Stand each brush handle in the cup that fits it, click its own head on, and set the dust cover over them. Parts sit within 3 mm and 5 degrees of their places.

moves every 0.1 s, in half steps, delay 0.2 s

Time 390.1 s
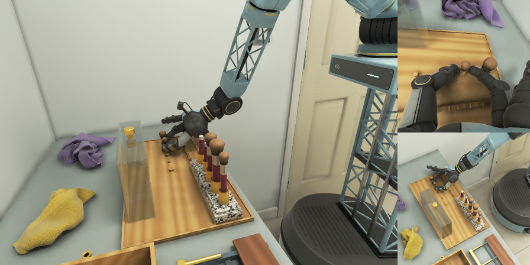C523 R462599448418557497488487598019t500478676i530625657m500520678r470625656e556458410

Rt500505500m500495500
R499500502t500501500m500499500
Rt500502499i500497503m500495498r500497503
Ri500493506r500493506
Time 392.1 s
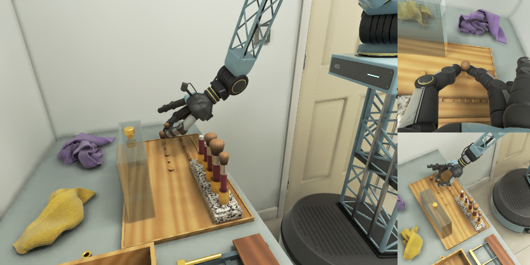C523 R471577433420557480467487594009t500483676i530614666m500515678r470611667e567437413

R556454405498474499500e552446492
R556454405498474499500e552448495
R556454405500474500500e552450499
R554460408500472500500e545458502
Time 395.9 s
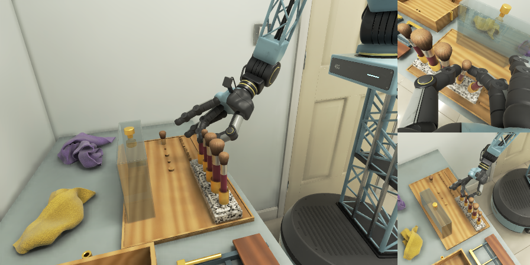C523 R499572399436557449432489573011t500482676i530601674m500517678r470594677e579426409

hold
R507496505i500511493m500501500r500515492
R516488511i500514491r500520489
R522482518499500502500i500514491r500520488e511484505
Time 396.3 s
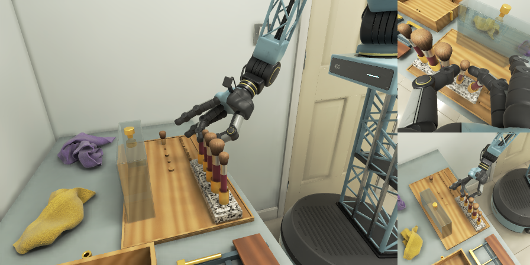C523 R500572399436557449432489573017t500479676i530603673m500519678r470597675e580425410

R524480519i500513490r500516489e513484506
R520486514t500499500i500510492r500511491
R509492508i500505496r500508493
Ri500505496
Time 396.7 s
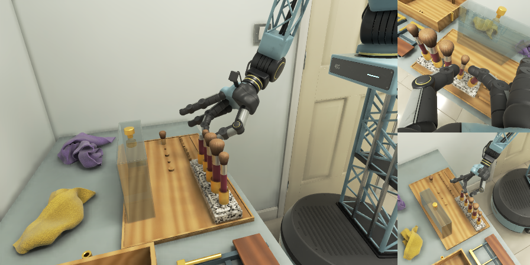C523 R504568403435557449433489573017t500479676i530619662m500520678r470621660e582422411

Ri500504497r500505496
hold
R493498510500504500500t500496500m500504500
R481494528498512499500t500493500m500507500
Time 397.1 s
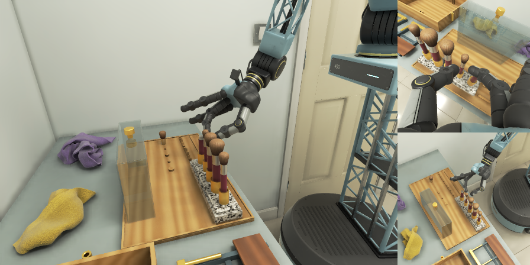C523 R505568403435557449432489573018t500478676i530623658m500520678r470623658e582422411

R466492549497520498500t500492500m500508500
R449492570495524497500e484500523
R435498586495526497500e472508527
R427506598497526498500e460516533
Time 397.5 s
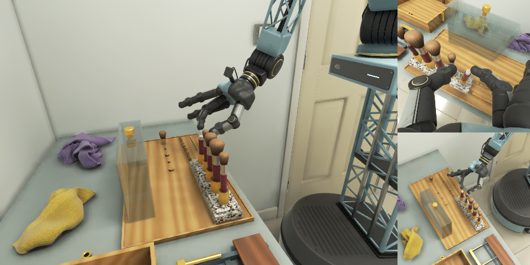C523 R498567413430556456442491581032t500471676i530624657m500527678r470625657e580421415

R424512606497526498500e454522539
R423514607497524498500e453528540
R423516607497524498500e453530540
R421516606497524498500e454530541
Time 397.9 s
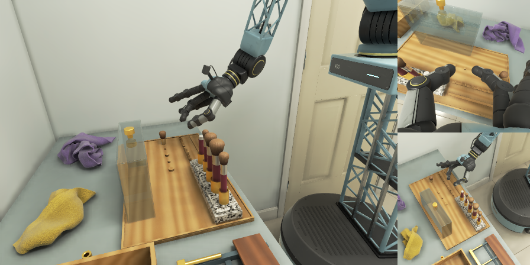C523 R481569434425557467457495590035t500470676i530624657m500528678r470625657e571426423

R428524601497526498500e454536534
R436534589496528499500e454546524
R453546565496524499500e459552510
R472554534497514501500e464556499
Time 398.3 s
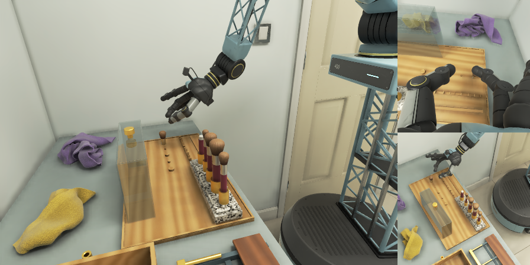C523 R466574456421558479474499597035t500470676i530624657m500528678r470625657e560433431

R489546512
R498524503502502501500
hold
hold
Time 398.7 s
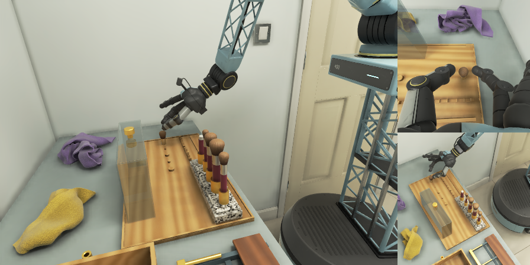C523 R462583461420557484480500598035t500470676i530624657m500528678r470625657e555442432

hold
R498504499500502500500
R495508497
R492516497
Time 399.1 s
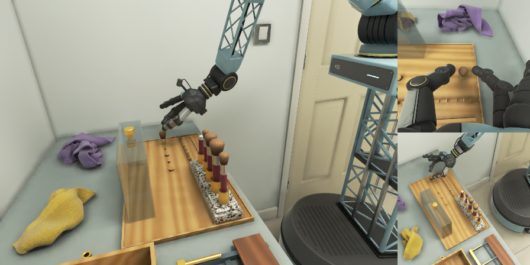C523 R462583461419557484481500598035t500470676i530624657m500528678r470625657e555442431

R491522499501500498500
R493524500
R492522497
R494518498
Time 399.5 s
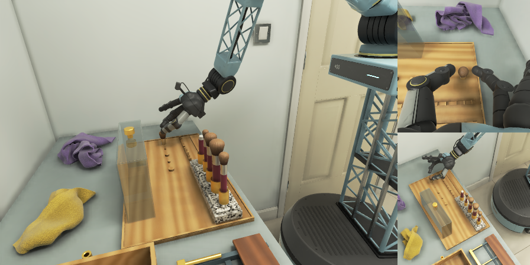C523 R460587460420558485481500598035t500470676i530624657m500528678r470625657e553446431

R496514499e493518493
R497508501
hold
hold
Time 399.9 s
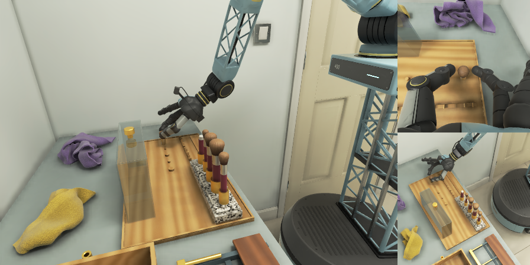C523 R459590460420558485481500598035t500470676i530624657m500528678r470625657e551449430

hold
R500502500t500501500m500498500
R499504502499500502500t500505500m500495500
R499504502m500495500
Rm500495500
